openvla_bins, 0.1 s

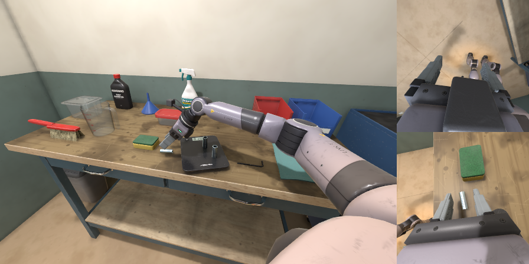R -126 36 610, -67 59 46, 17 -48 86, 49. L -539 162 177, 0 87 49, 85 -26 46, 94. Camera 1290, 0 -87 -49

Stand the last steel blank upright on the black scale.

128 128 128 128 126 127 132 128 128 128 128 128 128 255
